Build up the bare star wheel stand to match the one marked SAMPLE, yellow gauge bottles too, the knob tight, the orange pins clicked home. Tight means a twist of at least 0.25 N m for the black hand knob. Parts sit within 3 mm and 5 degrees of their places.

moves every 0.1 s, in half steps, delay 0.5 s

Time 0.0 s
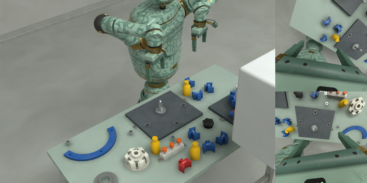C537 R501736599500600500442500418110e440683638 L566749682500600499443500418110e603689743

hold
Re496506493
R500502500e494504490 L500502500e502496499
Re492494488 Le502492499
Re492486488 Le502488499
Re492484488 Le502486499
R500500503e492482488 L498500501e502486499
Re494484490 L500498500e502486499
R498498501e495488494 Le500488500
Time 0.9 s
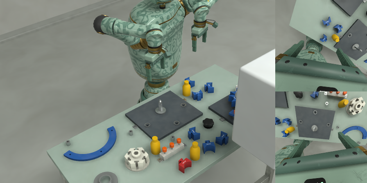C537 R501736598500600500442500418110e439683636 L566750682500600499443500418110e603688743

R498498501e497494497 L500498503
hold
hold
hold
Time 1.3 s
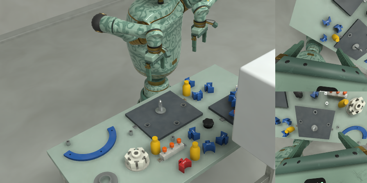C537 R501736599500600500442499418110e438679633 L566749682501600500443500418110e603685743

hold
hold
R494502500
R489510496502500499500
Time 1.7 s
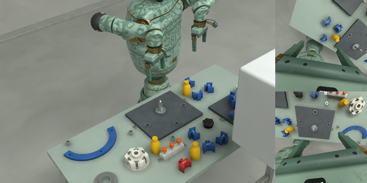C537 R501736599500600500443500418110e437678633 L566750682500600500443500418110e603684743

R482522494503498495500
R476532494505498493500e469542492
R475542495508496493500e467554489
R479554497508492493500e470562486
R487564500509486492500e474570482 L500500500
R498570507509482492500e482576479
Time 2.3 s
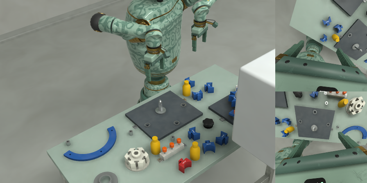C537 R499738598501600500443501418110e435681633 L566749682500600499443500418110e603684743

R510574512509478492500e491582474
R527576519508472493500e502584469
R542572524505466493500e520576465
R556566528502460496500e528570462
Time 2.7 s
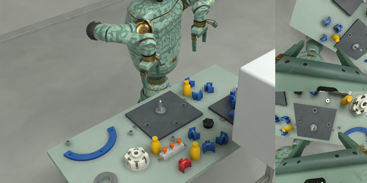C537 R495746597506600505446507416110e430690631 L566749682500600499443500418110e603684743

R563558530499456496500e543562458
R566546530495454497500e551546461
R565534529492456499500
R562524526489456499500e558526466
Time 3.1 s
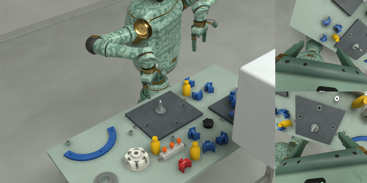C537 R498764600510598514464517408110e429711624 L566749682500600499443500418110e603684743

R557516520486458502500e557510472 Le498498501
R547508515484462503500e552496474
R540502510484466503500e548490479
R532500507486472502500e538490486
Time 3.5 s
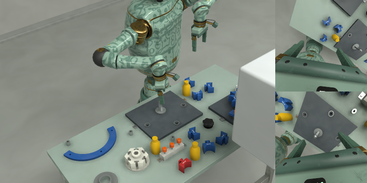C537 R511776606508598516495516401110e439722615 L566749682500600499443500418110e603684743

R521500506489480502500e531488490
R514498504491486502500
R507496502496492501500
R503498500
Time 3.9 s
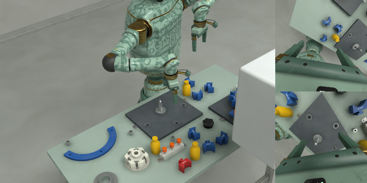C537 R521779609503600509521508403110e448723611 L566750682501600500443500418110e603684743

hold
hold
hold
B500498499
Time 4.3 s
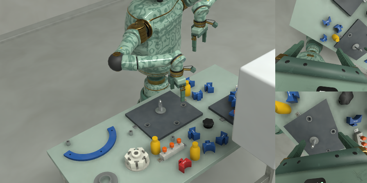C537 R527779610500600500538500407110e455721608 L566749682500600499443500418110e603684743

B498492496
B496485492
B495478489
B494472486
B493467483
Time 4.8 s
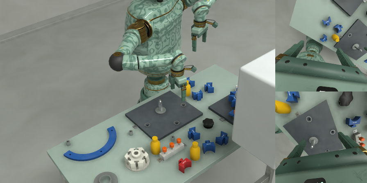C537 R527779610500600500538500407110e455721608 L566749682500600499443500418110e603684742

B491462480
B490459478
B490456477
B490455477
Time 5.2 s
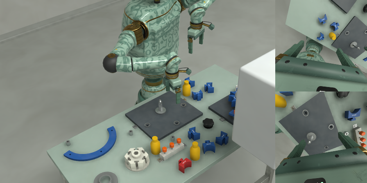C537 R518779605500600500536500407110e448721605 L559749675500600499441500419110e599684737

B489455477
B490456477
B491458478
B491463481
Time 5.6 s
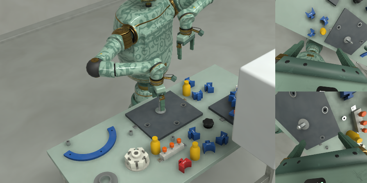C537 R497779593500600500530500405110e429721598 L542749661500600499436500423110e586684721

B492468483
B494473486
B496479489
B497485493
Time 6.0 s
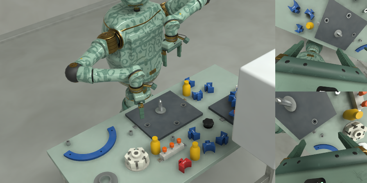C537 R473779580500600500523500403110e405721590 L522749645500600499431500427110e570684702

hold
hold
hold
hold
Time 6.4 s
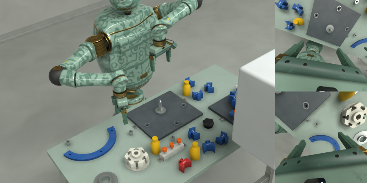C537 R455779573500600500519500402110e386721586 L508749635500600499428500431110e557684689

hold
hold
hold
R505490493500500500460 L508488509
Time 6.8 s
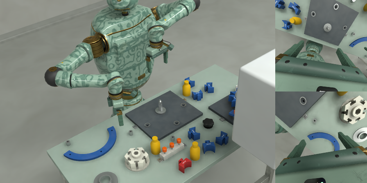C537 R452779572500600500518500402110e381721584 L505749634500600499427500431110e554684685

R510482481500500500460 L518478521
R522482455500500500469 L542474546
R535488430 L567478569
R548504409 L584486586
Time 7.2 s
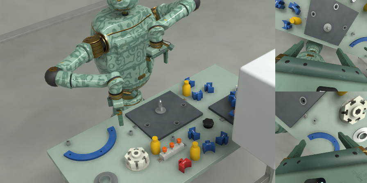C537 R452779571500600500518500402110e381721584 L505749633500600499427500431110e554684685

R555524395 L592494595
R554552391 L595500598
R549574397 L595500598503500500500e556532623
R540580418 L593498599
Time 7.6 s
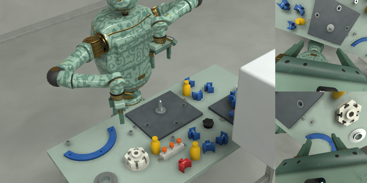C537 R456776562500600501518501402064e387720582 L513745642500600499427499431110e561681696

R528576441 L593500599
R514552470 L593508599
R504528489 L592520598
R500510497 L595548598
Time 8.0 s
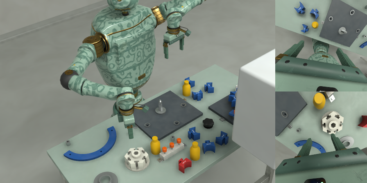C537 R467786540500600502518502402064e406724576 L533744662500600498427499431110e575685721

R500504500 L595576598
R500502500 L595596598503500500500
L594602593500500500500
L588598590
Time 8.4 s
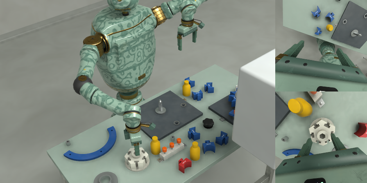C537 R471797532500600501518501402064e415730575 L553746683500600499427499431110e580696750

L579586582
L555562558
L532534531
L513514512
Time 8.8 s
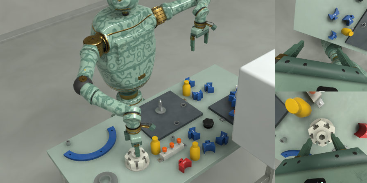C537 R471798531500600500518500402064e415730575 L573765703499600499427498431110e575716775

hold
hold
hold
hold
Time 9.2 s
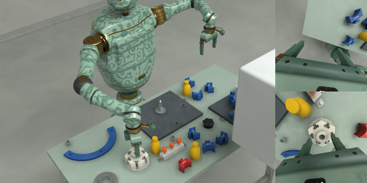C537 R471798532500600500518500402064e415730575 L585778715499600500427499431110e568723785

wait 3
R499504498
R499512498
R496522498
R496528498
R499524498
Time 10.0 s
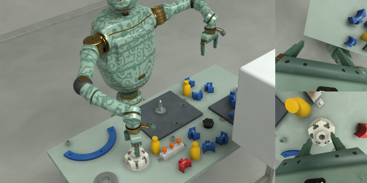C537 R471798532500600500518500402064e415730575 L586779716500600500427500431110e568723786

R499516498
R500508500
R498504501500500500460
R498502501500500500460
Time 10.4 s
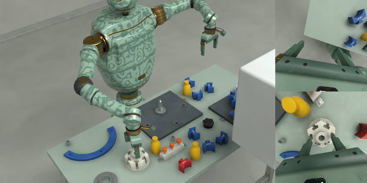C537 R470801531500600500518500402064e416732575 L586779716500600500427500431110e568723786

R500500500500500500460
R500500500500500500490e500492500
R500498500500500500490
R500494500500500500490
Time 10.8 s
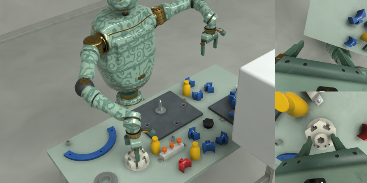C537 R470805531500600500518500402064e416733575 L586779716500600500427500431110e568723786

R500484500
R498458501 L498498501
R500436503
R501420504500502500500
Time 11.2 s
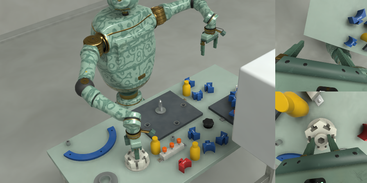C537 R470805531500600500518500402040e416733575 L586779716500600500427500431110e568723786

R503414510
R512410532500504500500
R522414560500508500500
R529428583500512500500
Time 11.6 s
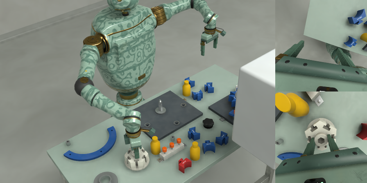C537 R470799531500600500518500402040e415729575 L585779716500600500427500431110e568723786

R534444595500514500500
R536466601501516502500
R536484603501514502490e511474501
R538496605502514499490
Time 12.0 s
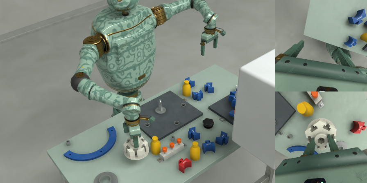C537 R472782536500600500515500401040e411722575 L585779716500600500427500431110e568723786

R536496603502514499490
R536498603502514499500
R538496602502516499500
R536498603501516502500
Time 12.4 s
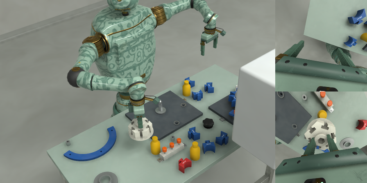C537 R479773555499600500505500400038e411716575 L585779716500600500427500431110e568723786

R536498603501514502500
R536498603502514499500
R536496603502514499500
R535496602500514500500
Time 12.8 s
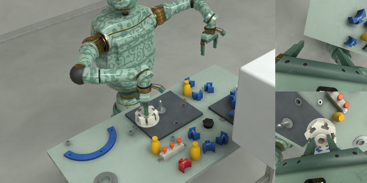C537 R487773574500600500496500400038e415713575 L585779716500600500427500431110e568723786

R534500598500514500500
R528508581502512499500
R521518558502508499500
R510522533
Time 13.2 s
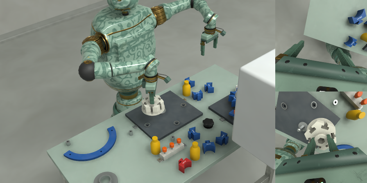C537 R496773598500600500483500401038e430708576 L586779716500600500427500431110e568723786

R505518515
R500510503
R498504501
hold
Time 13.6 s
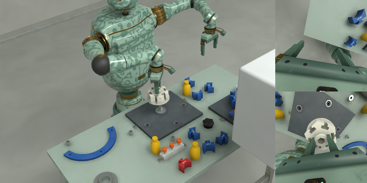C537 R503774616500600500474499403038e443706580 L586779716500600500427500431110e568723786

R500498500
hold
hold
hold
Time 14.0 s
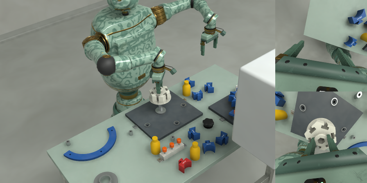C537 R504778619500600500473500404038e445708580 L586779716500600500427500431110e568723786

hold
hold
hold
R497496500
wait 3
R500498500501508502500
R499500498501518502500
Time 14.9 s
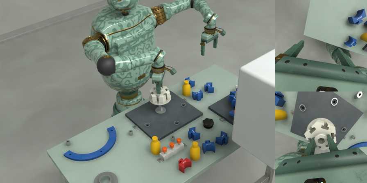C537 R504778619500600500473500404038e445708580 L586779716500600500427500431110e568723786

R500500497500522503500
R500498497500518503500
R499500498501512502500
R499506498
R498510501
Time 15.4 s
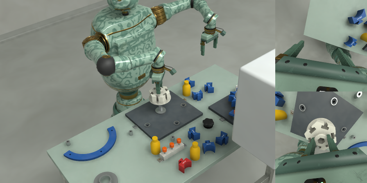C537 R504778619499600500469500405038e445707580 L586779716500600500427500431110e568723786

R498510501
R498508501
R500508500
R500508500
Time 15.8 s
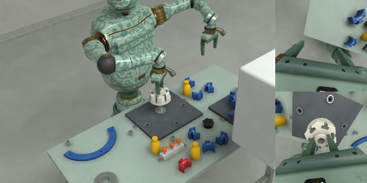C537 R504779618498600501458500409038e446707581 L586779716500600500427500431110e568723786

R498508501
R498508501
R498508501
R500508500
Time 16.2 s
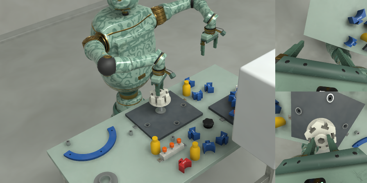C537 R504781618498600501458500409038e446709580 L586779716500600500427500431110e568723786

R500510500
R498510501
R498508501
R498508501
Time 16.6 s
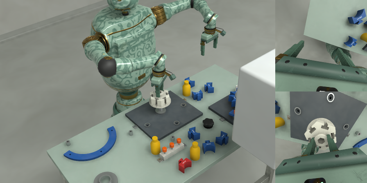C537 R504783618498600501458500409038e446710580 L586779716500600500427500431110e568723786

R498510501
R498510501
R498508501
R498508501
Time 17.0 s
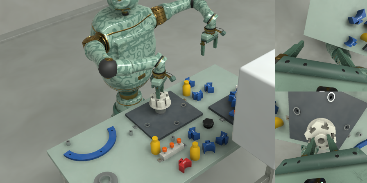C537 R504786618498600501459500409038e447712580 L586779716500600500427500431110e568723786

R498508501
R498508501
R498508501
R498510501
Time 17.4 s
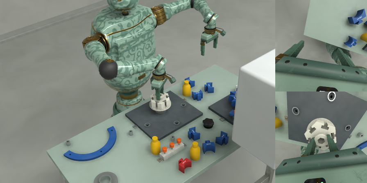C537 R504789618498600501458500409038e447713580 L586779716500600500427500431110e568723786

R498510501
R498508501
R500508503
R500508503
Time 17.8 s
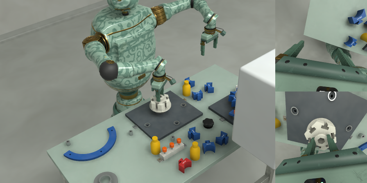C537 R504791618498600501459500409038e447715580 L586779716500600500427500431110e568723786

R498510501
R498510501
R498508501
R498508501
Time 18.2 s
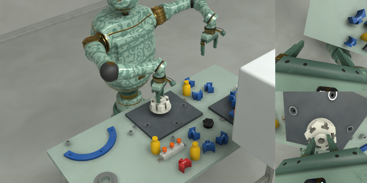C537 R504794618498600501459500409038e448717580 L586779716500600500427500431110e568723786

R498510501
R498510501
R498508501
R498506501
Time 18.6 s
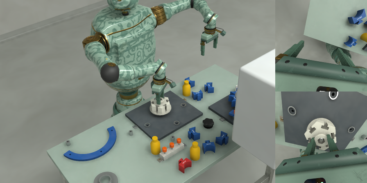C537 R504796618498600501458500409038e448718580 L586779716500600500427500431110e568723786

hold
hold
R498498501
hold
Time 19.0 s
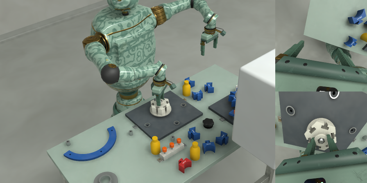C537 R504799618498600501459500409038e448720580 L586779716500600500427500431110e568723786

hold
hold
hold
hold
R498500501500500500510
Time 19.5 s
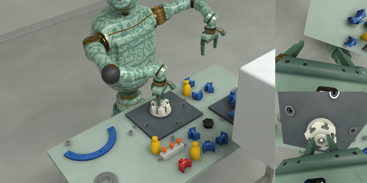C537 R504799618498600501459500409038e448720580 L586779716500600500427500431110e568723786

hold
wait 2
R500494500 L496494495500502500465
R500486500 L494482487500504500500
R499466498 L483476462500508500500
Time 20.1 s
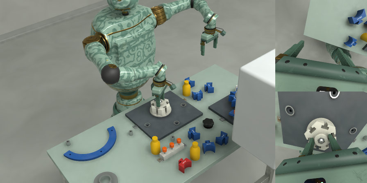C537 R503799618498600500459500409048e448720580 L586779716500600500427500431110e568723786

R495440497 L470478428500516500500
R480426486 L456484400500522500500
R454424468 L450492384500526500500
R426440451 L448498378500528500500
R404464438 L445500375499528498500e540466365
